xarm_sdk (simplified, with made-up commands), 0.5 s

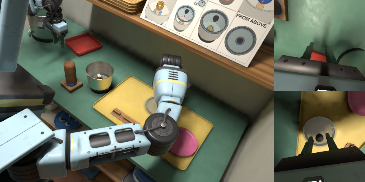R 640 -296 789, 1 0 -100, -84 -54 -1, 43. L 539 257 847, 0 0 -100, 0 100 0, 40. Base. Camera 9 -576 1505, 59 38 -71, 63 -77 12
right.set_servo_cartesian([640.1, -296.2, 788.6, -179.3, -0.3, -57.2])
right.set_gripper_position(329)
left.set_servo_cartesian([538.8, 256.7, 847.1, 179.8, 0.0, 179.9])
left.set_gripper_position(306)
base.move(0.0, 0.0, 0.0)

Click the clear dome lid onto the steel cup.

right.set_servo_cartesian([639.8, -296.1, 775.0, -179.6, -0.3, -57.1])
right.set_gripper_position(306)
left.set_servo_cartesian([539.0, 256.5, 847.2, 179.8, 0.0, 179.9])
base.move(0.1, 0.0, 0.0)
